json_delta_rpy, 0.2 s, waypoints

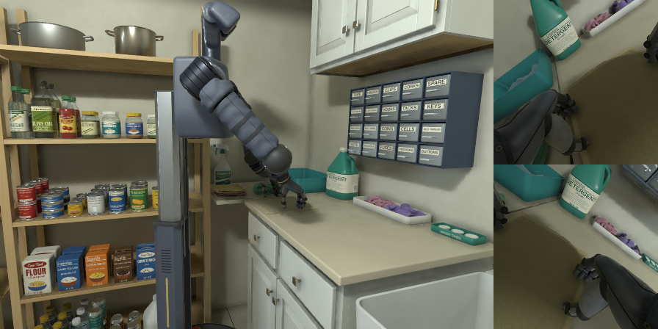R 377 187 931, -4 9 -99, 90 44 1, 54, tips 15 12 124, 21 82 125, 4 81 125, -13 82 122, -28 84 109. L 283 379 930, 4 -10 -99, -90 -44 1, 54, tips 15 -12 124, 21 -81 125, 4 -81 125, -13 -82 122, -27 -84 110. Base. Camera 288 -1078 1286, -9 99 -13, 100 10 1

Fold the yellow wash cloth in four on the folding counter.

{"right": {"position": {"x": 0.1, "y": 0.5, "z": -1.9}, "thumb": {"thumb_x": 0.1, "thumb_y": 0.0, "thumb_z": 0.0}, "index": {"index_x": 0.0, "index_y": 0.2, "index_z": 0.0}, "ring": {"ring_x": 0.1, "ring_y": -0.5, "ring_z": 0.0}, "little": {"little_x": -0.1, "little_y": 0.1, "little_z": 0.0}}, "left": {"position": {"x": 0.3, "y": -0.6, "z": -4.9}, "thumb": {"thumb_x": 0.0, "thumb_y": 0.2, "thumb_z": 0.0}, "index": {"index_x": 0.0, "index_y": -0.2, "index_z": 0.0}, "middle": {"middle_x": 0.1, "middle_y": 0.8, "middle_z": 0.0}, "ring": {"ring_x": 0.0, "ring_y": -0.2, "ring_z": 0.0}}}
